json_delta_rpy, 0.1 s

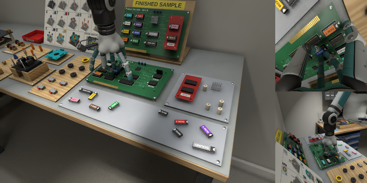R 584 270 28, 0 0 -100, 94 35 0, 13, tips 0 -15 146, 89 -29 145, 8 11 146, -9 12 146, -89 -29 145. Camera 269 -257 406, 48 60 -64, 74 -67 -7

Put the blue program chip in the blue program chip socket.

{"arm": {"grip": 0.00, "thumb": {"thumb_x": 0.0, "thumb_y": -4.0, "thumb_z": 2.0}, "middle": {"middle_x": 1.0, "middle_y": 3.0, "middle_z": 2.0}, "ring": {"ring_x": 0.0, "ring_y": 3.0, "ring_z": 1.0}}}
